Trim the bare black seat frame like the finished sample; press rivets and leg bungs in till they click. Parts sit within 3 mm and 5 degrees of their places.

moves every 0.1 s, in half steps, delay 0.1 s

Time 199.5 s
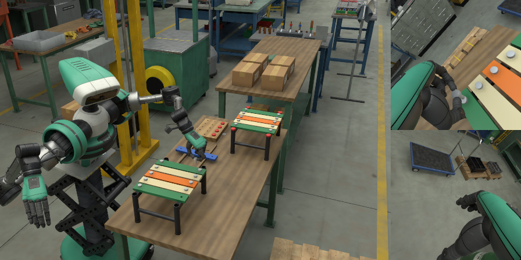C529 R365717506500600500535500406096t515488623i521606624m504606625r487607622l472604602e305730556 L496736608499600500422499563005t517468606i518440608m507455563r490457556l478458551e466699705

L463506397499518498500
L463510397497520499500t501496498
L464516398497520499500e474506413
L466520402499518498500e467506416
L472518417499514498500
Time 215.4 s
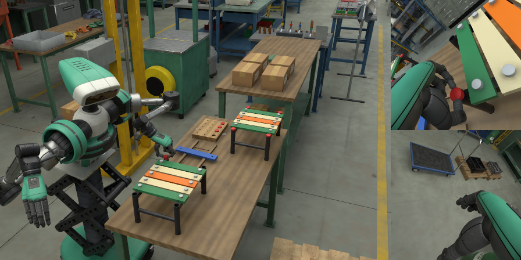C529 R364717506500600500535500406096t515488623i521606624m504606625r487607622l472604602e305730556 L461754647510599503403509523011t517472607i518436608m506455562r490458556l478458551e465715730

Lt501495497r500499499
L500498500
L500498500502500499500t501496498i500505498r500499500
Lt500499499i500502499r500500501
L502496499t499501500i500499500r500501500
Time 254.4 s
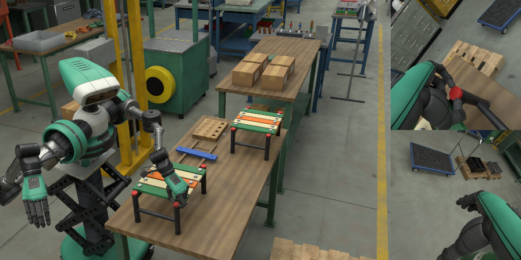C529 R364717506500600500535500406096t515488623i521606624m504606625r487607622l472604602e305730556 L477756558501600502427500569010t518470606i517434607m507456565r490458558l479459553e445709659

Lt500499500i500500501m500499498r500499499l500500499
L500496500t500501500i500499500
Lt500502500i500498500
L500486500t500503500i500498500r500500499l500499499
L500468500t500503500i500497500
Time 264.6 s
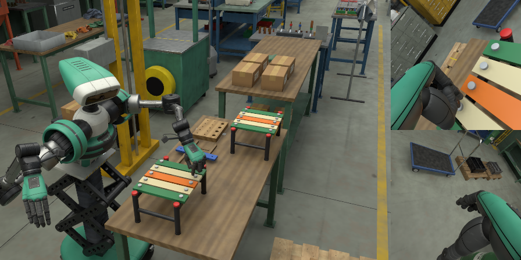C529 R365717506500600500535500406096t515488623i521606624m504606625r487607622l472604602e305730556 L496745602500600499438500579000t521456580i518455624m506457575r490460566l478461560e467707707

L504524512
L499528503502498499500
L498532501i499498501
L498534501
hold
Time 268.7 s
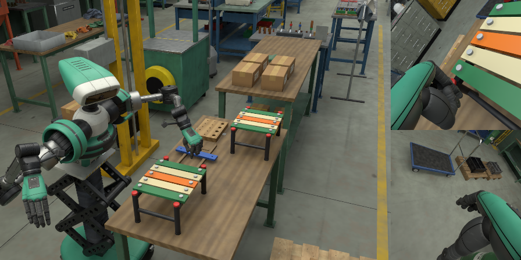C529 R364717506500600500535500406096t515488623i521606624m504606625r487607622l472604602e305730556 L487744636501600500440501580000t521456580i517452624m506457575r490460566l478461560e461708741

L406500540501526502500i500501500
L408500539501526502500i500502499
L421500533501522502500i500501500e477494540
L438500526501516502500
L466500514
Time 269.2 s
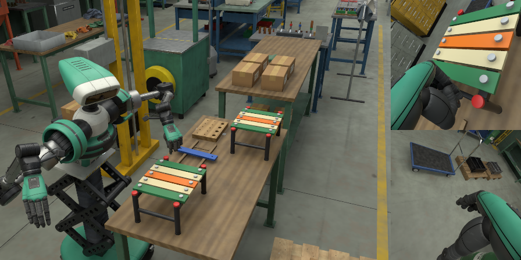C529 R364717506500600500535500406096t515488623i521606624m504606625r487607622l472604602e305731556 L464744646501600500459501591000t521456580i517453624m506457575r490460566l478461560e455708753

L488500504499504503500
hold
hold
L503512501
L503526501
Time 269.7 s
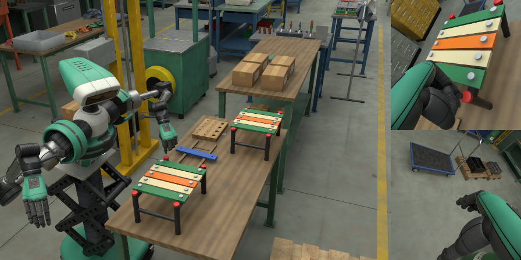C529 R365717506500600500535500406096t515488623i521606624m504606625r487607622l472604602e305730556 L461745647500600500462500592000t521456580i517453624m506457575r490460566l478461560e454709754

L501530502
L498528501
L498524501i500499500
L498530504
L498530504i500498501
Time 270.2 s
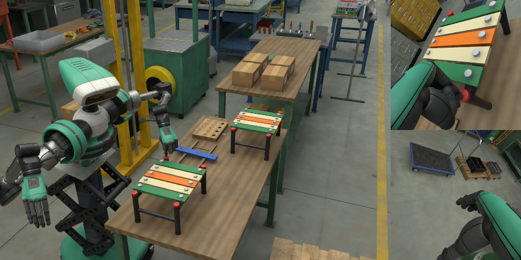C529 R364717506500600500535500406096t515488623i521606624m504606625r487607622l472604602e305730556 L462749647501600498462502592000t521456580i518455623m506457575r490460566l478461560e454711755

Li500499501
Li500498501
Li499496501
L496526508
L496504508
L494480499504498502500i499494502
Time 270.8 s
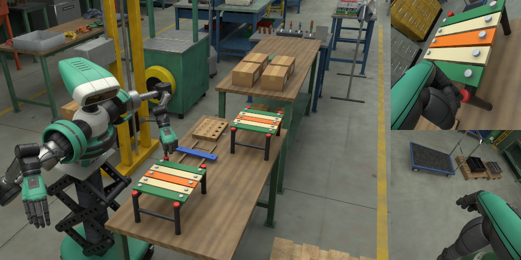C529 R364718506500600500535500406096t515488623i521606624m504606625r487607622l472604602e305731556 L461749647500600499462501592000t521457581i518454624m506457575r490460566l478461560e454711755

L485472467503494501500i499494502
L474480438502490499500i499497501e543482429
L477502445500490500500i500499500
L488518472500494500500
L495528493
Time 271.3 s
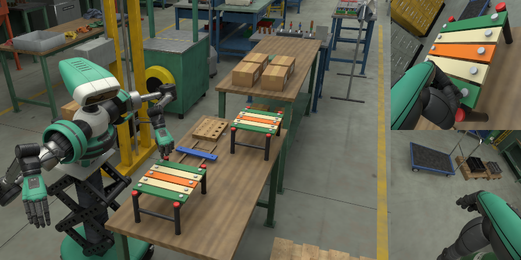C529 R364717506500600500535500406096t515488623i521606624m504606625r487607622l472604602e305730556 L457747637500600500455500589000t521456580i518455623m506457575r490460566l478461560e461709743

L497532502i500498501
L495532503i499494502
Li499493502
hold
Li499492503
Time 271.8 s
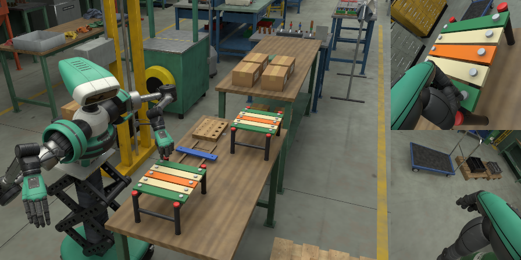C529 R364717507500600500535500406096t515488623i521606624m504606625r487607622l472604602e305730556 L458748636501600498455502589000t521457581i518457623m506457575r490460566l478461560e461709743

L493526505i498490503
L493506500504500502500
L489486491504498502500
L479482456502494499500i499493502
L471490430500490500500i499496501
L476510444500490500500i500499500
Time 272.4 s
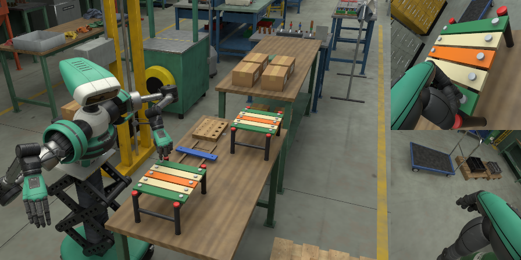C529 R365717506500600500535500406096t515488623i521606624m504606625r487607622l472604602e305730556 L454745630500600500452500588000t521456580i517452625m506457575r490460566l478461560e465708732

L487524475i500500501e507500468
L495528496
L495532503i500498501
L493534505i500499500
Li500498501
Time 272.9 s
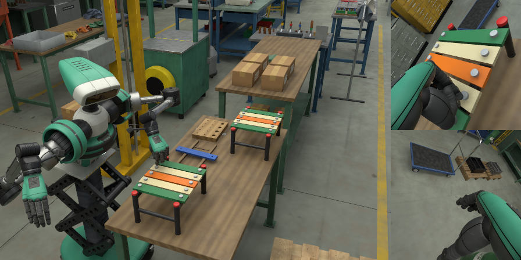C529 R364717507500600500535500406096t515488623i521606624m504606625r487607622l472604602e305730556 L452747624501600498449502586000t521456580i518456623m506457575r490460566l478461560e466708728

hold
hold
L491508504i499496502
L487486495i499495502
L479484459503508501500i499495502
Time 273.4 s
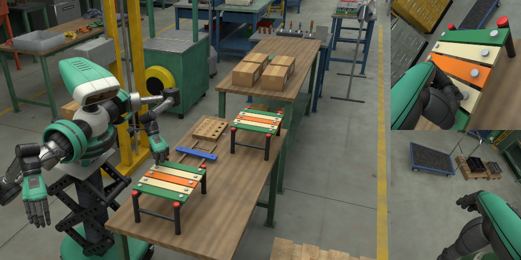C529 R365717507500600500535500406096t515488623i521606624m504606625r487607622l472604602e305731556 L452747625500600500449500586000t521456580i517454624m506457575r490460566l478461560e466707726

L471488430500514500500i500497501
L476508444500510500500i500499500e506496445
L488522472500504500500i500501500
L495528493
L498532504
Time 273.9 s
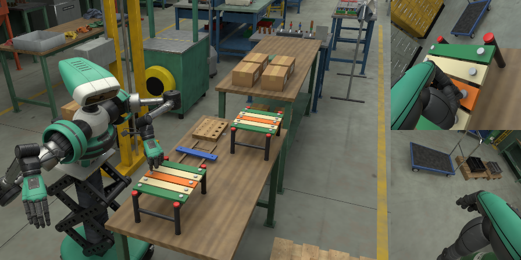C529 R364717506500600500535500406096t515488623i521606624m504606625r487607622l472604602e305730556 L447747612500600500455500589000t521456580i518455623m506457575r490460566l478461560e467707714

L496532505i499496501
hold
hold
Li499496502
L495526506
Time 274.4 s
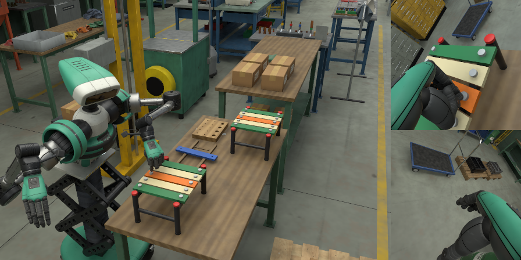C529 R364717506500600500535500406096t515488623i521606624m504606625r487607622l472604602e305730556 L447747612501600498455502589000t521456580i518456623m506457575r490460566l478461560e467707714

L492506503504502502500
L490486492503504501500i499495502
L479482459502508499500i499494502
L472490432502510499500i500498501
L476510444500508500500i500501500e496498445
